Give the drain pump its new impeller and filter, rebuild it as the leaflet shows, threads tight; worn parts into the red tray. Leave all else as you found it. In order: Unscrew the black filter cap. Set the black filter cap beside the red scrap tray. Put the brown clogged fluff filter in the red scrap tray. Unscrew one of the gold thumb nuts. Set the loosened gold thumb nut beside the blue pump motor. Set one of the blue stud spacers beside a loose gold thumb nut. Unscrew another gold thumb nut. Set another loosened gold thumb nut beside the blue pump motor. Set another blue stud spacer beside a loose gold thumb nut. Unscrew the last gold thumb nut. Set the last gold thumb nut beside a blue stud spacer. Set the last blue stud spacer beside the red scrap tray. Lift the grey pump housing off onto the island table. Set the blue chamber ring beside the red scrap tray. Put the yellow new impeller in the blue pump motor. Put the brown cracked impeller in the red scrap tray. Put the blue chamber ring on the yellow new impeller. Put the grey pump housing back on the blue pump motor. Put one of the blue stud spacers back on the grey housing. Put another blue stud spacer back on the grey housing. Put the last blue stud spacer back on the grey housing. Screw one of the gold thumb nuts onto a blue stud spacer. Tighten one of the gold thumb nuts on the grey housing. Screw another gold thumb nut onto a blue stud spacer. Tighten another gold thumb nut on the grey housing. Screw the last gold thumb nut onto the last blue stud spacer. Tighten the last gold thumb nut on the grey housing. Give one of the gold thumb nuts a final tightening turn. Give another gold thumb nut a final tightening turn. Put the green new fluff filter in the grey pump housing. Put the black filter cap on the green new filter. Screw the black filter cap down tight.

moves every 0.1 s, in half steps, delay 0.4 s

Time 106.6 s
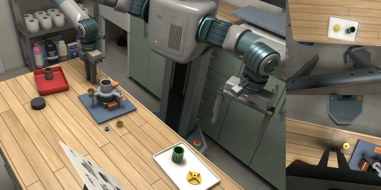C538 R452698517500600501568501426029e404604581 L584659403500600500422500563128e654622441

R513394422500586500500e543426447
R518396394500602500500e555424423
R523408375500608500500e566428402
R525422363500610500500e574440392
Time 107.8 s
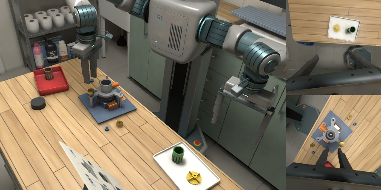C538 R459668476500600501453501412038e425583554 L584660403500600500422500563128e654622441

hold
R499500502
hold
hold
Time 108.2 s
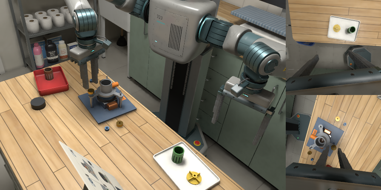C538 R460667468501600501439501421038e431583546 L584659403500600500422500563128e654622441

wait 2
R499512504
R501528504
R499542504
R499544504
R501534503
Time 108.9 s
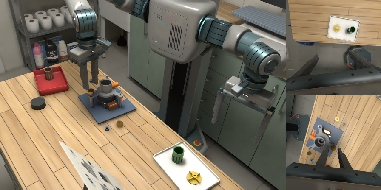C538 R460668467500600501439501421038e431583546 L584659403500600500422500563128e654622441

R501522503
hold
R499504504497500501462
hold
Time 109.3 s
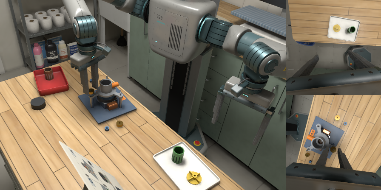C538 R460674467500600501439501421038e430586545 L584660403500600500422500563128e654622441

R499498504
R499498504500500500500
R499498504500492500500
R499498502500454500500
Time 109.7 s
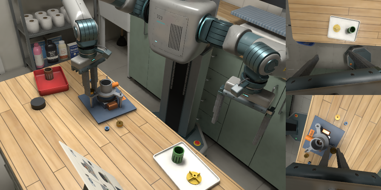C538 R460676467500600500439500421026e430587544 L584660403500600500422500563128e654622441

R499498502500408500500
R499498502500372500500
R499498502500356500500
R499498502500352500500
R499498502500350500500e485538495
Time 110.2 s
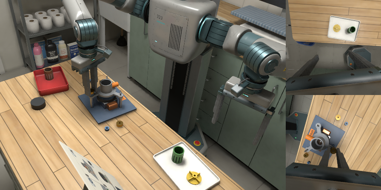C538 R460676467500600500444500417025e429587544 L584660403500600500422500563128e654622441

R499498502500350500500
R499498502500350500500
R499498502500352500500
R499498502500352500500
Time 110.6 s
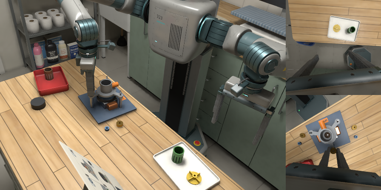C538 R460676467500600500516500401025e426594544 L584659403500600500422500563128e654622441

R499498502500350500500e492532493
R499498502500350500500
R499498502500350500500
R499498502500350500500
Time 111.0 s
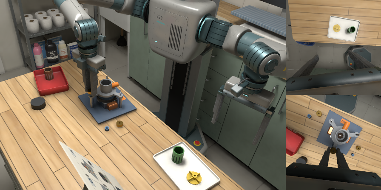C538 R460676468500600500584500446025e423599544 L584659403500600500422500563128e654622441

R501498503500350500500
R501498503500350500500e496528492
R501498503500352500500
R501498503500350500500
